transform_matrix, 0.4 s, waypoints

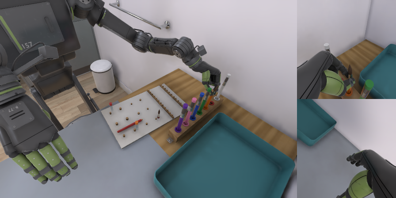R 523 -132 245, 0 0 -100, 100 0 0, 96, tips 15 -12 123, 21 106 124, 4 106 125, -13 107 122, -28 104 102. L 643 416 142, 52 -27 -81, -49 -87 -2, 0, tips 22 -38 123, 17 -55 125, 6 -45 63, -10 -43 56, -22 -42 51. Base. Camera 769 -98 570, -48 49 -73, 70 71 2
right matrix: 0.000 1.000 -0.001 0.523 1.000 0.000 0.001 -0.132 0.001 -0.001 -1.000 0.245; gripper: 0.096; thumb: 0.015 -0.012 0.123; index: 0.021 0.106 0.124; middle: 0.004 0.106 0.125; ring: -0.013 0.107 0.122; little: -0.028 0.104 0.102
left matrix: 0.702 -0.490 0.517 0.643 -0.406 -0.872 -0.275 0.416 0.585 -0.017 -0.811 0.142; gripper: 0.000; thumb: 0.022 -0.038 0.123; index: 0.017 -0.055 0.125; middle: 0.006 -0.045 0.063; ring: -0.010 -0.043 0.056; little: -0.022 -0.042 0.051
base: 0.000 0.000 0.000

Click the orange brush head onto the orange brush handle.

right matrix: 0.000 1.000 -0.003 0.525 1.000 0.000 0.000 -0.130 0.000 -0.003 -1.000 0.244
left matrix: 0.717 -0.490 0.496 0.644 -0.405 -0.872 -0.276 0.416 0.568 -0.003 -0.823 0.142; gripper: 0.008; thumb: 0.020 -0.029 0.124; index: 0.016 -0.065 0.125; middle: 0.006 -0.045 0.065; ring: -0.010 -0.042 0.058
